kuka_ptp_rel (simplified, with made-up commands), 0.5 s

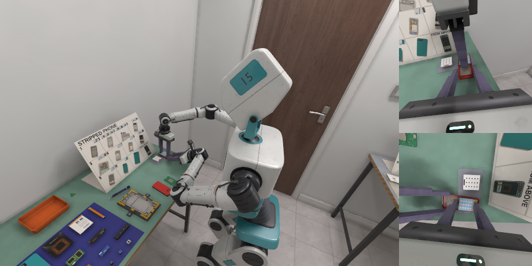R joints 91 25 -99 65 -86 82 -38, 582 -182 24, 0 0 -100, 98 -22 0, 50. L joints 54 -7 -88 87 -5 -83 -99, 520 -168 21, 84 -19 -50, -22 -98 0, 47. Torso joints 276. Base. Camera 89 710 807, 24 -82 -51, -94 -33 9

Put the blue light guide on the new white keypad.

R: PTP_REL {A1 0.10, A2 0.07, A3 -0.01, A4 0.27, A5 -0.11, A6 -0.02, A7 0.23}
R: GRIP(43.9)
L: GRIP(42.5)
